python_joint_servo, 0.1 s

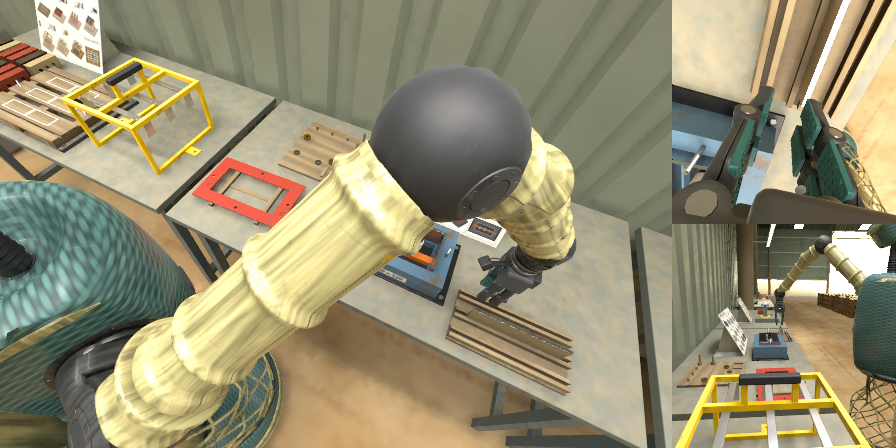R joints 138 9 -14 94 4 -43 45, 774 -433 149, 0 0 -100, -91 -42 0, 29. Torso joints 649. Base. Camera 249 -404 863, 39 42 -82, 78 -62 5
arm.servo_j([2.413, 0.165, -0.248, 1.642, 0.064, -0.759, 0.792])
arm.gripper.move(0.029)
torso.move(0.649)
base.move(0.000, 0.000, 0.000)

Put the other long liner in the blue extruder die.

arm.servo_j([2.401, 0.207, -0.277, 1.619, 0.058, -0.764, 0.748])
arm.gripper.move(0.034)
